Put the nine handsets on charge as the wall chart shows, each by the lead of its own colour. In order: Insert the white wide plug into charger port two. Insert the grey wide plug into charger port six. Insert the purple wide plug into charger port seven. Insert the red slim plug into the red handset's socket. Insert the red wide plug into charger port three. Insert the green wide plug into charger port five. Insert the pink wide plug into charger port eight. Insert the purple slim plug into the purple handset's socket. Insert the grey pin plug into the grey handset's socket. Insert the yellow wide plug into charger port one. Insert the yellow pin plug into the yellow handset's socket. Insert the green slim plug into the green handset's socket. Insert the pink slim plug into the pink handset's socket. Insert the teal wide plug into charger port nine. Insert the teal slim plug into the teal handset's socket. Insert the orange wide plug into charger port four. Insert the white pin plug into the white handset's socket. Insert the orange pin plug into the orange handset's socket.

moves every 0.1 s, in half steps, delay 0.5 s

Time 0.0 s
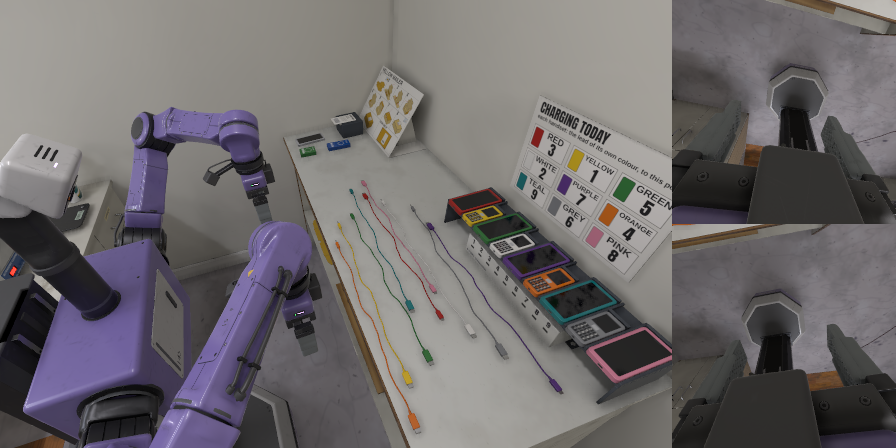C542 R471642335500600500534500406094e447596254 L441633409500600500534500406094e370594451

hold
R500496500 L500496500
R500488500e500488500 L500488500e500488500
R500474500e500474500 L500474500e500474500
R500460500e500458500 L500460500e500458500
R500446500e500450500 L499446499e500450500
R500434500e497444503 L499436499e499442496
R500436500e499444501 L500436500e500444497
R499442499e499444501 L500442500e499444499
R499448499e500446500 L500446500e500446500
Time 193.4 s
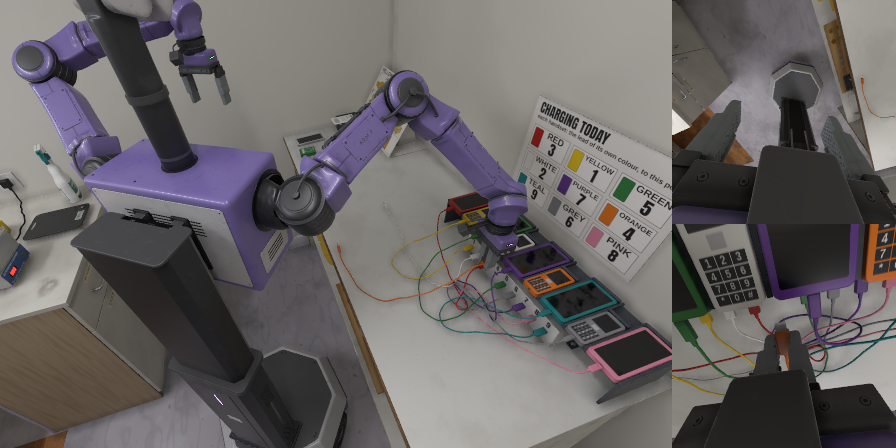C542 R586683401500600500530500405015e525572419 L401589483500600500595500469094e324550453

hold
hold
hold
hold
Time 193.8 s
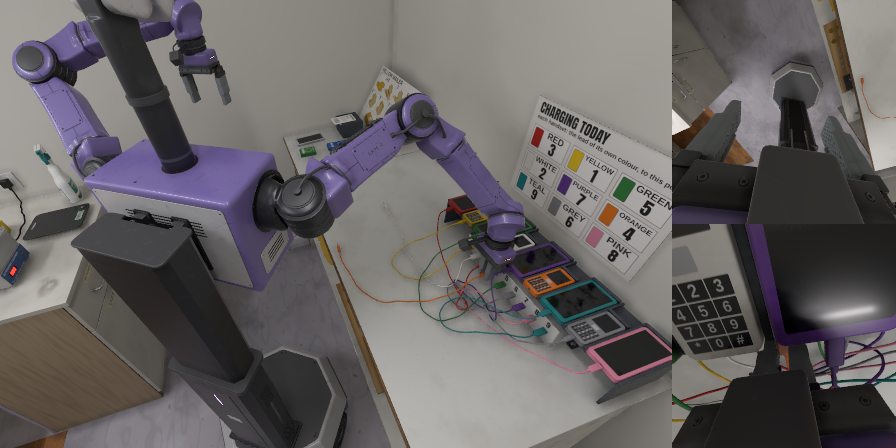C542 R588697402500600500531500405015e530583418 L401589482500600500595500469094e324550453

R504500501
R508500503
R513500504
R516500504
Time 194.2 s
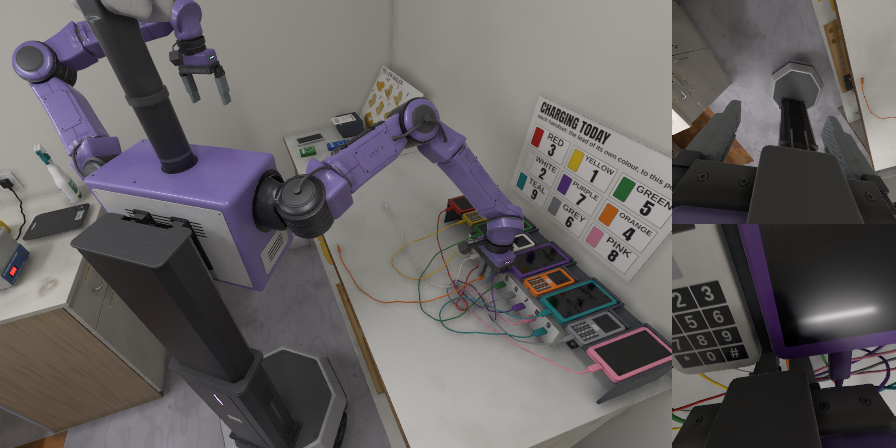C542 R588699402500600500531500405015e531584418 L401589482500600500595500469094e324550453

R517500506
R518500507
R523502509
R525502509
R524502507
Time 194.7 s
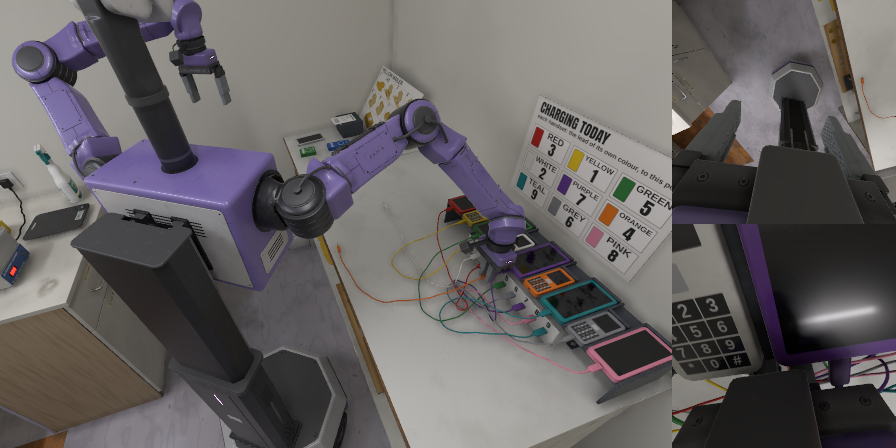C542 R590699402500600500531500405015e531585418 L401589482500600500595500469094e324550453

R520502506
R506502500
R499502499
hold
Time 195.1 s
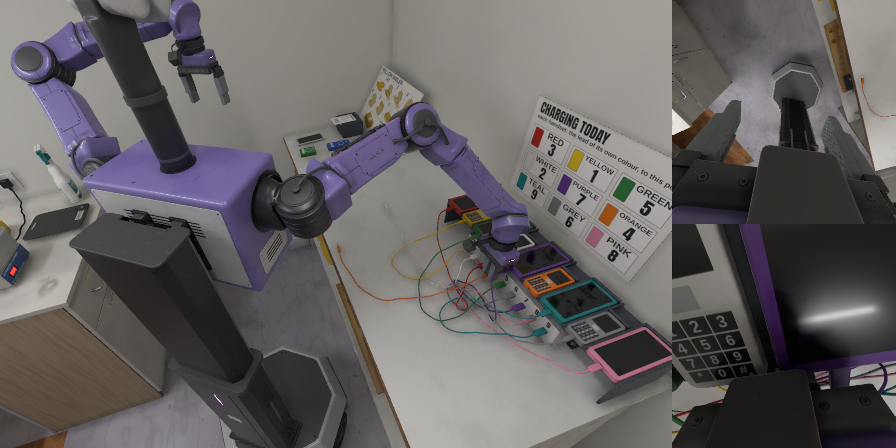C542 R591698403499600499531500405015e532587417 L400589482500600500595500469094e324550453

hold
hold
hold
R499500499500500500510
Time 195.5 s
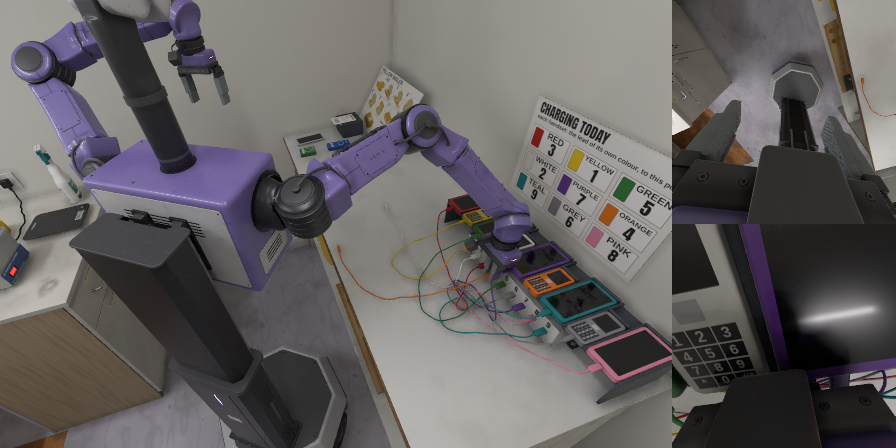C542 R592698403499600500531500405015e533587417 L401589482500600500595500469094e324550453

R499500499500500500509
R499500499
hold
hold
hold
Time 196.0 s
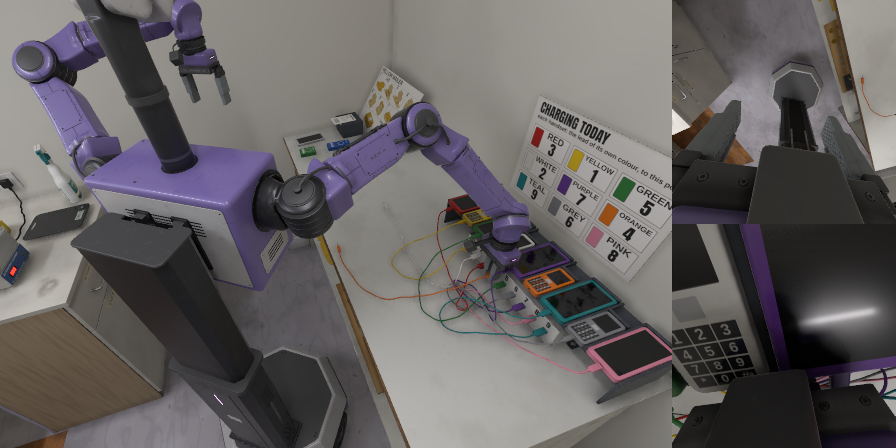C542 R592698403500600500531500405015e532586417 L401589482500600500595500469094e324550453

R492480497
R483458494
R469424491e469434511
R456400490500498500512e452414514
R443390506500492500500e435408520
R433400527500484500500e425414524
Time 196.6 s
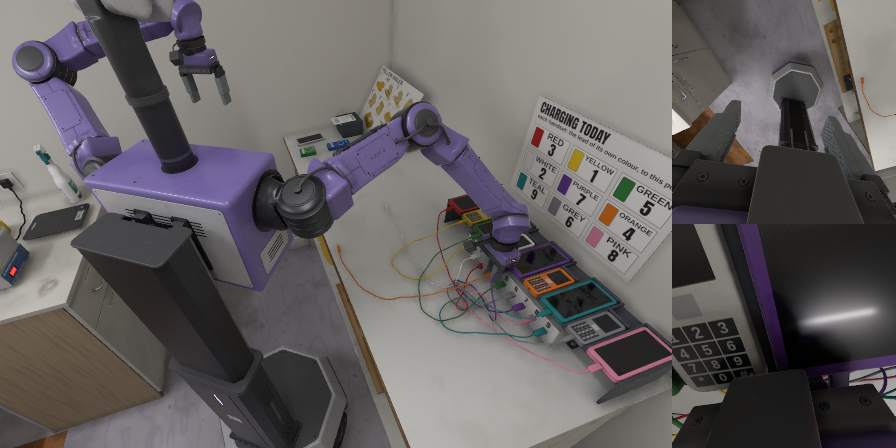C542 R592698403500600500531500405024e532586417 L401589482500600500595500469094e324550453

R428430564499474501500e419436532
R426462593499466501500e421460539
R426486613499458501500e424478542
R426496622500454503500e428488541
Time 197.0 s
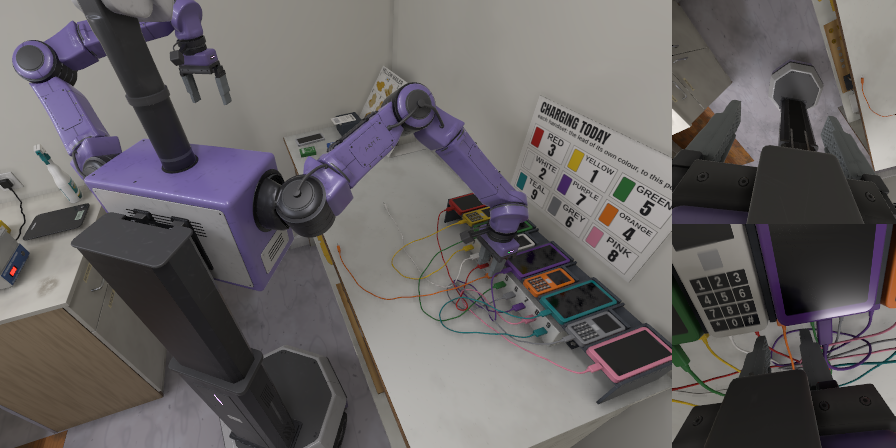C542 R587686402501600500531500405036e528577418 L401589482500600500595500469094e324550453

R428500623500452503500e429494537
R426500624500450503500e432498534
R426500624500450500500e432502531
R426500624500450500500e435504528
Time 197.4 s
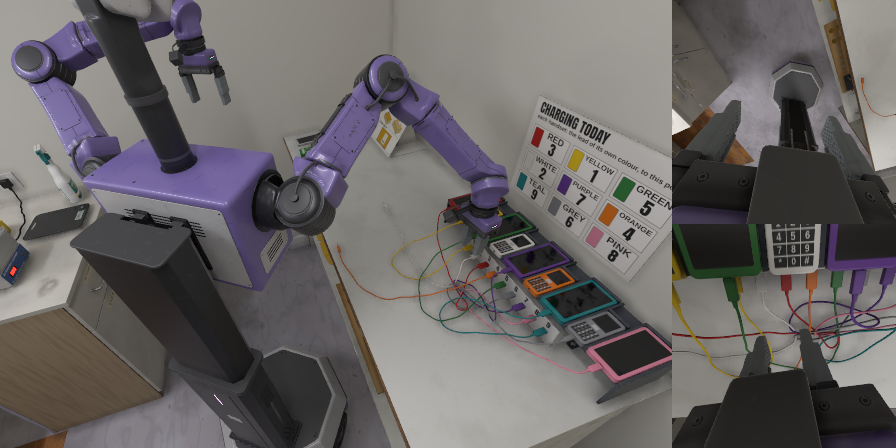C542 R575675413501600500545499411036e515564423 L401589482500600500595500469094e324550453

R428500623501450501500e441508525
R428500623501450501500
R428500623501452501500
R428500623500452500500
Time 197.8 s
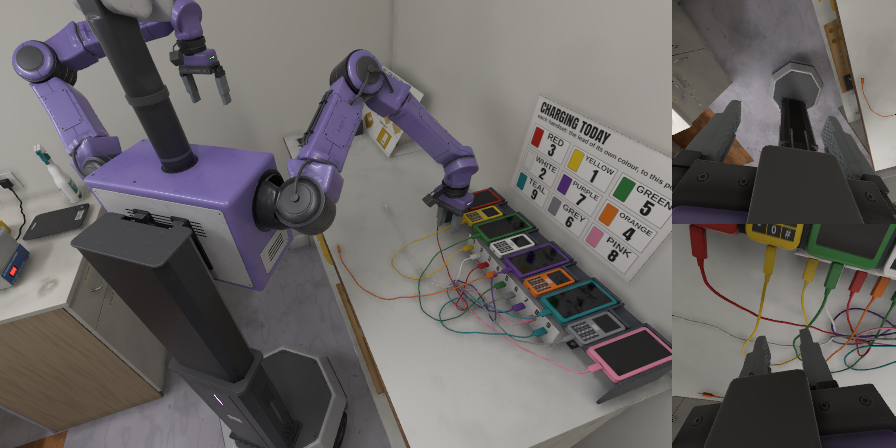C542 R563675433500600500568500427036e503563430 L401589482500600500595500469094e324550453

R428500623500452500500
R428502623500450500500e473520516
R428504623501450501500e484524516
R429512619501452501500e500528514
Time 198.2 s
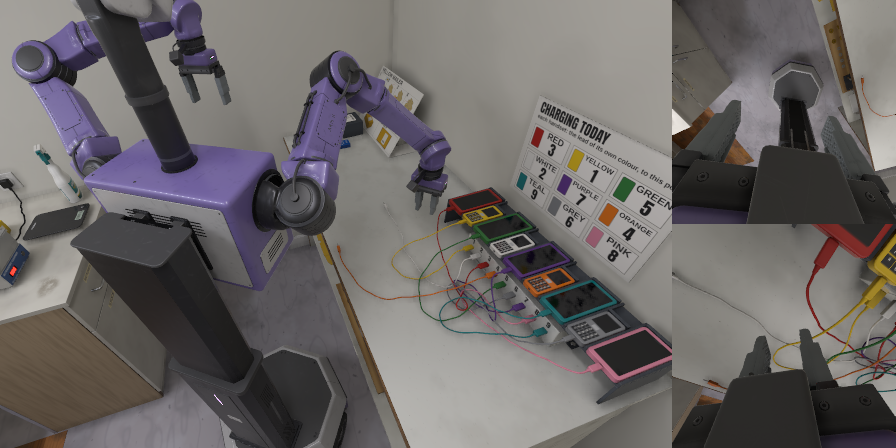C542 R551675454500600500586500450036e492564435 L401589483500600500595500469094e324550453

R439538606501452501500e507546518
R450566586500452500500
R469590557501456501500
R484598530503464500500
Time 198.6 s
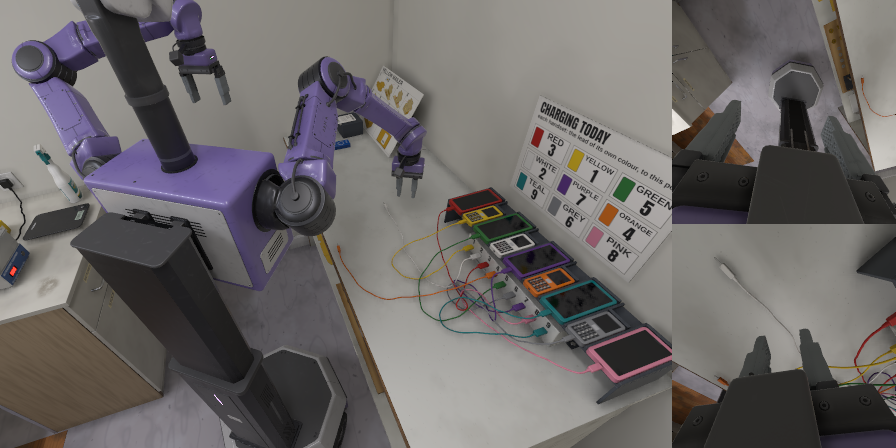C542 R539675475500600499597499476036e485567438 L401589482500600500595500469094e324550453

R496584510503474500500
R500560500501482499500
R501534499
hold
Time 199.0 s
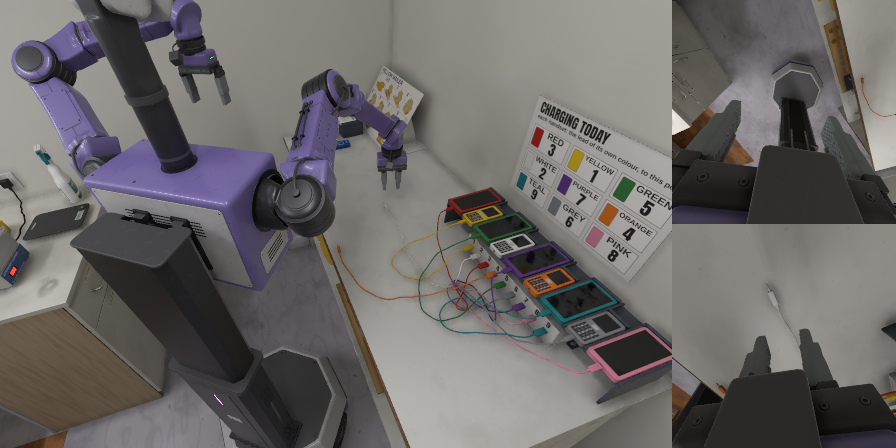C542 R529682492500600499600500504036e485575441 L401589482500600500595500469094e324550453

hold
hold
hold
R499514501500498500483
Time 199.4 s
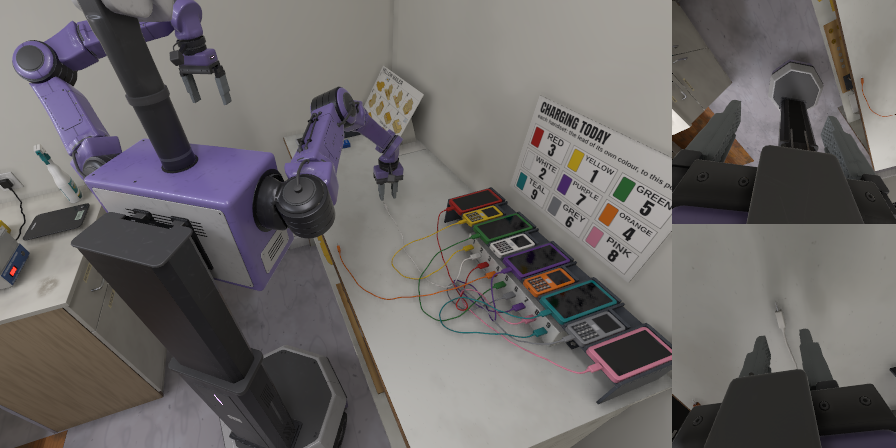C542 R528695495500600499598500519036e489585444 L401589483500600500595500469094e324550453

R497528503500496500500
R493546504
R494554506500496500500
R496550504
R499538501
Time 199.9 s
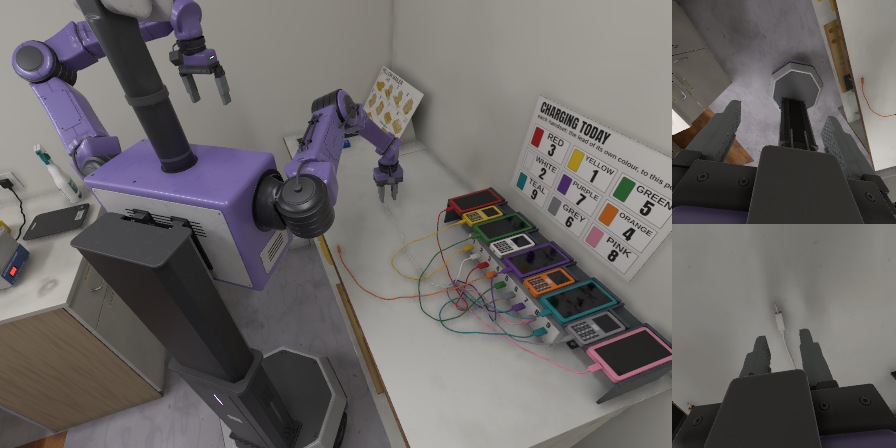C542 R528696495500600500598500520036e489587444 L401589483500600500595500469094e324550453

R500520500
hold
hold
hold
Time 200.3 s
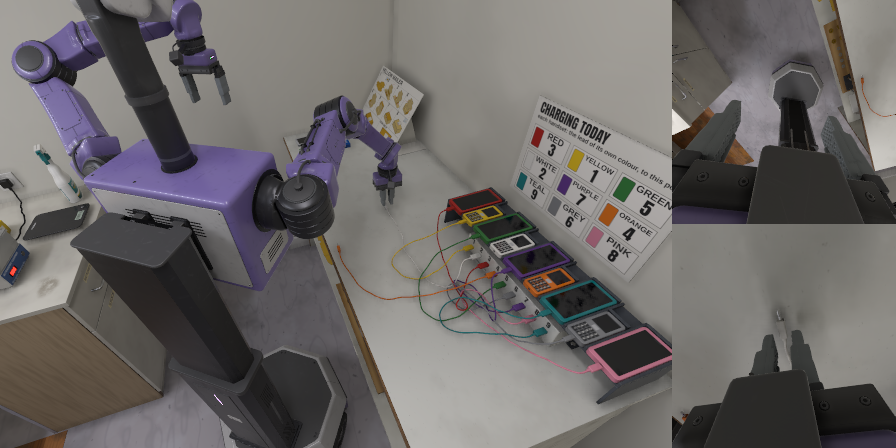C542 R528702495500600499598500522019e490592445 L401589482500600500595500469094e324550453

R500502500501500501481
hold
hold
hold
